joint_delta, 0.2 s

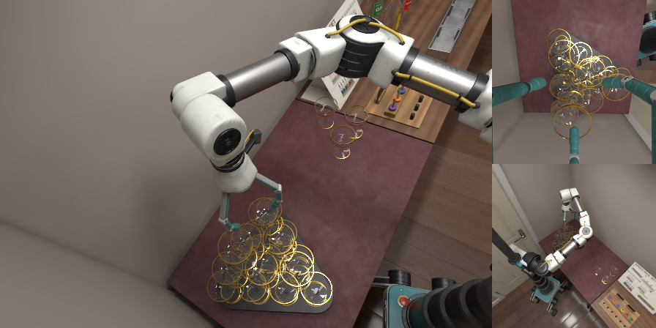R joints 102 26 -84 75 -83 103 100, 575 -56 434, 1 0 -100, -65 76 0, 94, tips 0 -53 199, 46 27 200, -46 27 200. Torso joints 414. Base. Camera 388 194 1069, 29 -47 -83, -95 -23 -20

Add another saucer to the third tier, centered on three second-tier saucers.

R511595473589522485493501t500500500i500500500m500500500 B500500500
